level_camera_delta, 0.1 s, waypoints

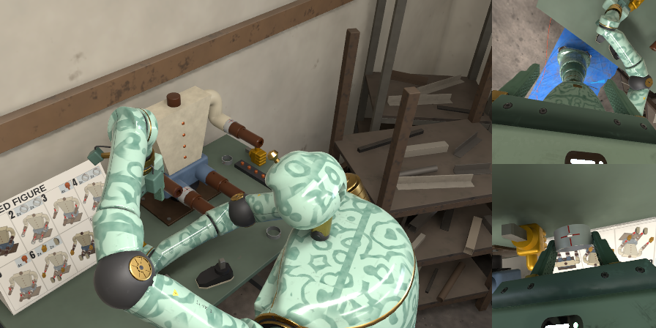R -340 1214 1064, -52 67 54, -70 2 -71, 58. L -195 756 805, 0 100 0, 41 0 91, 110. Base. Camera 1268, 1 61 79, 100 -2 0

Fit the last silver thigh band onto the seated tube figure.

R527467497508466484496 L500500500 B500501500
